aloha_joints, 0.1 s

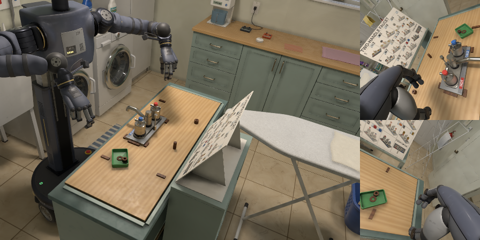R joints 105 72 -99 126 -116 73 -115, 492 -286 1104, 0 0 -100, 100 -9 0, 50, tips 15 15 124, 24 79 126, 6 79 125, -10 40 66, -21 39 60. L joints 48 68 -36 123 76 -73 14, 475 258 1091, 1 0 -100, -84 54 0, 50, tips 15 -14 124, 24 -79 125, 7 -79 125, -10 -40 66, -22 -39 59. Torso joints 761. Base. Camera 1205 -856 1774, -39 72 -58, 83 55 12
[0.841, 1.195, -0.632, 2.150, 1.329, -1.276, 0.247, 0.52, 0.015, -0.014, 0.124, 0.024, -0.079, 0.125, 0.007, -0.079, 0.125, -0.010, -0.040, 0.066, -0.022, -0.039, 0.059, 1.829, 1.248, -1.728, 2.205, -2.030, 1.283, -2.015, 0.52, 0.015, 0.015, 0.124, 0.024, 0.079, 0.126, 0.006, 0.079, 0.125, -0.010, 0.040, 0.066, -0.021, 0.039, 0.060, 0.761, 0.000, 0.000, 0.000]

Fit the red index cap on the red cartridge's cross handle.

[0.781, 1.359, -0.562, 2.130, 1.484, -1.202, 0.126, 0.52, 0.015, -0.015, 0.124, 0.024, -0.080, 0.125, 0.007, -0.079, 0.125, -0.010, -0.040, 0.066, -0.021, -0.039, 0.059, 1.829, 1.248, -1.728, 2.206, -2.031, 1.284, -2.015, 0.51, 0.015, 0.014, 0.124, 0.024, 0.079, 0.126, 0.006, 0.079, 0.125, -0.010, 0.040, 0.066, -0.021, 0.039, 0.060, 0.761, 0.000, 0.000, 0.000]
